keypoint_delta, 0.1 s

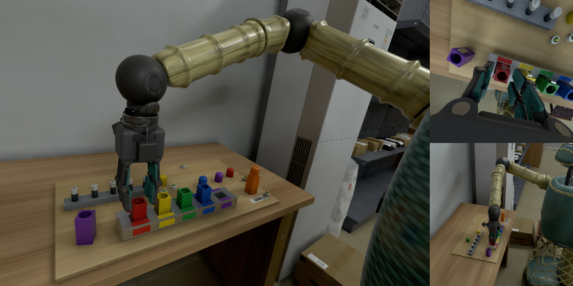R -129 259 400, -1 100 1, 82 1 57, 40. Camera 355, 4 30 95, 99 -13 0

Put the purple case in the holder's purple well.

R500497500501499499501499499
